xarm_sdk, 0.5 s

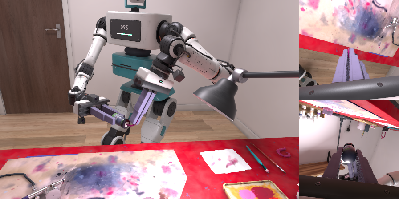R 480 275 115, 7 100 -2, -99 7 -10, 32. L 473 353 138, 35 -25 -90, 90 -19 40, 3. Camera 931 732 454, -75 -54 -38, -60 80 5
right.set_servo_cartesian([480.0, 275.2, 115.3, -102.4, 83.9, -16.3])
right.set_gripper_position(215)
left.set_servo_cartesian([473.1, 352.5, 137.8, 156.4, 9.1, 74.4])
left.set_gripper_position(21)

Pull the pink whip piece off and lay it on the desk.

right.set_servo_cartesian([480.0, 275.2, 115.4, -102.0, 83.9, -15.9])
right.set_gripper_position(154)
left.set_servo_cartesian([474.5, 368.9, 138.1, 156.4, 9.0, 74.4])
left.set_gripper_position(1)
